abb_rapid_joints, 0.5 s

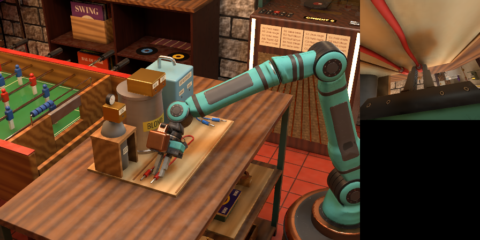R joints -42 13 100 54 49 -85, 565 631 31, -9 74 -67, -99 -11 1, 14. Camera -278 1702 1029, 49 -71 -50, -83 -56 -2
MoveAbsJ [-41.7,12.5,99.9,53.5,49.4,-84.7], vmax, fine, tool0;
g_MoveTo 14.2;

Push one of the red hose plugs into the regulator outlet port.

MoveAbsJ [-43.4,8.3,99.4,48.2,45.5,-72.4], vmax, fine, tool0;
g_MoveTo 0.0;
